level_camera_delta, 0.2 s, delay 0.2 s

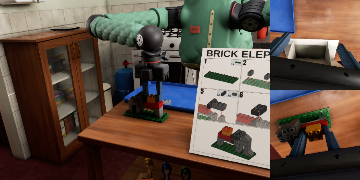R 42 319 796, 0 100 1, 87 0 -50, 40. L 484 83 758, 0 100 0, 80 0 -60, 110. Camera 400, -2 34 94, 100 7 0

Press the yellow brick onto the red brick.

R501499501500500500505 L501498502
